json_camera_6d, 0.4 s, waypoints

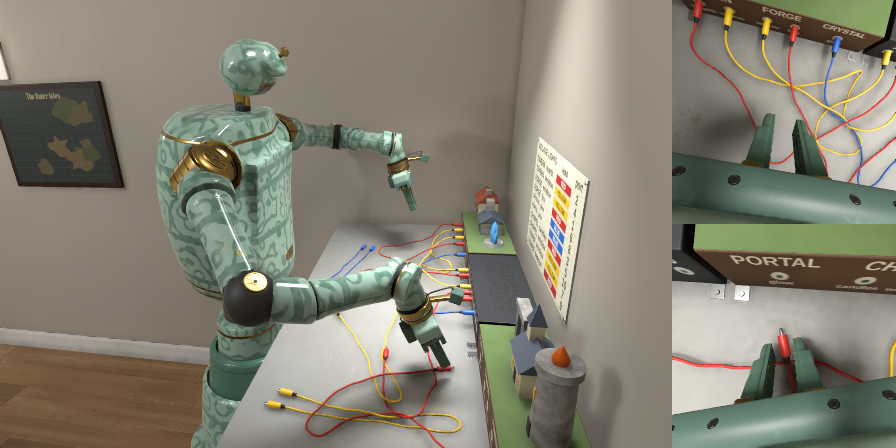R 220 277 931, 46 81 36, 10 35 -93, 21. L 247 -61 1442, 37 89 26, -21 36 -91, 21. Base. Camera 641, -5 -93 -36
{"right": {"position": [0.220, 0.277, 0.931], "rotation": [0.882, -0.464, -0.084, 0.098, 0.353, -0.930], "gripper": 0.021}, "left": {"position": [0.247, -0.061, 1.442], "rotation": [0.903, -0.284, -0.324, -0.213, 0.360, -0.908], "gripper": 0.021}, "base": [0.000, 0.000, 0.000]}

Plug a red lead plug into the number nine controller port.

{"right": {"position": [0.222, 0.299, 0.941], "rotation": [0.881, -0.463, -0.094, 0.086, 0.353, -0.932], "gripper": 0.021}, "left": {"position": [0.247, -0.061, 1.442], "rotation": [0.902, -0.284, -0.324, -0.213, 0.360, -0.908], "gripper": 0.021}, "base": [0.000, 0.000, 0.000]}
